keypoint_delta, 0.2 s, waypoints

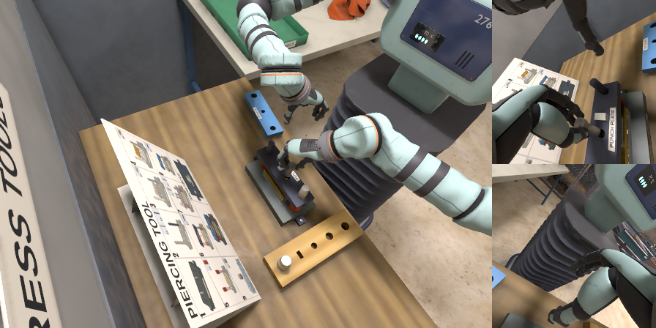R 187 552 487, 0 100 0, 96 0 29, 65, tips 13 1 104, 20 78 106, 5 78 105. L 159 588 372, -4 100 1, 96 4 -26, 11, tips 13 -26 104, 20 -50 105, 4 -49 105. Base. Camera 741, 7 85 53, 100 -9 0

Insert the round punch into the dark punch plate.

R500500500504500502496500499t500500500i500500500m500500500 L502505500488499502510500496t501482494i498509497m500510495 B500500500
